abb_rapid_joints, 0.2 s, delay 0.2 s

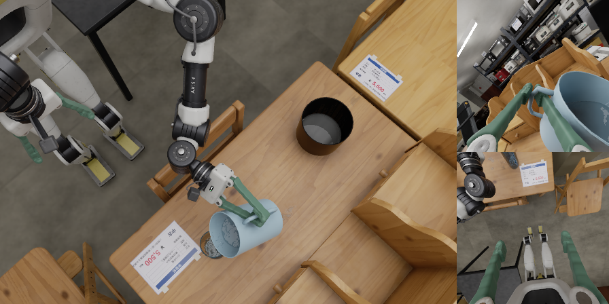R joints 156 7 -99 105 -75 39 -170, 434 -23 499, 0 0 -100, 0 -100 0, 124. L joints 103 17 -124 74 43 -67 -146, 850 174 326, 99 13 0, 8 -60 -79, 3. Torso joints 485. Camera 882 36 1278, -21 20 -96, 70 71 -1
T_ROB_R: MoveAbsJ [156.2,6.9,-98.7,105.1,-74.8,38.6,-169.7], vmax, fine, tool0;
T_ROB_R: g_MoveTo 124.0;
T_ROB_L: MoveAbsJ [102.5,17.3,-124.4,74.0,43.2,-67.2,-146.5], vmax, fine, tool0;
T_ROB_L: g_MoveTo 3.4;
Set_torso [485.3];

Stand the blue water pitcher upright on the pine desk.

T_ROB_R: MoveAbsJ [156.2,6.9,-98.7,105.2,-74.8,38.6,-169.6], vmax, fine, tool0;
T_ROB_L: MoveAbsJ [101.0,20.8,-117.5,76.6,38.7,-64.7,-143.1], vmax, fine, tool0;
T_ROB_L: g_MoveTo 0.3;
